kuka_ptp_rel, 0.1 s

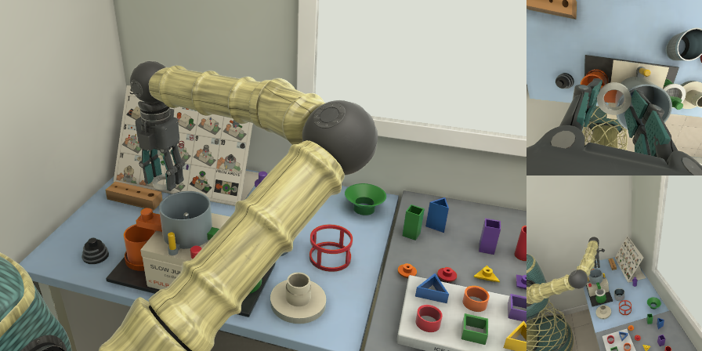R joints 123 30 73 106 -63 -83 -100, 662 -15 250, 1 0 -100, -17 -98 0, 51. Torso joints 504. Base. Camera -293 -594 926, 80 28 -53, 32 -95 -1

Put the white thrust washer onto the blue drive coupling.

PTP_REL {A1 0.59, A2 2.20, A3 -0.63, A4 2.20, A5 -0.30, A6 0.14, A7 -0.13}
GRIP(43.1)
